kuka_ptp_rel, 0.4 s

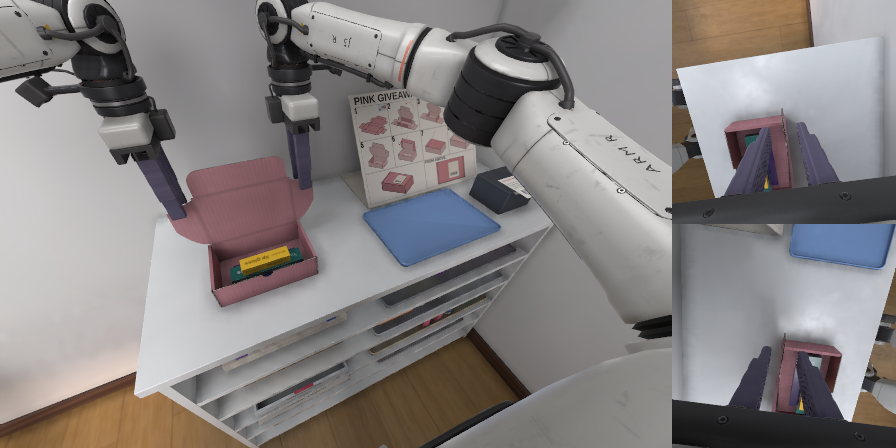R joints 105 13 -93 49 -79 100 -56, 595 -135 172, -1 0 -100, -100 -3 1, 35. L joints 111 9 -108 49 -65 93 -50, 590 101 171, 0 0 -100, 100 3 0, 35. Torso joints 274. Base. Head -22 42. Camera 148 -31 450, 69 -28 -67, -37 -93 0

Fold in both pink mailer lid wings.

R: PTP_REL {A1 -1.28, A2 0.38, A3 -0.39, A4 1.08, A5 -0.50, A6 -1.34, A7 0.52}
R: GRIP(0.0)
L: PTP_REL {A1 -1.18, A2 0.55, A3 -0.23, A4 1.44, A5 -0.63, A6 -1.53, A7 0.22}
L: GRIP(0.0)
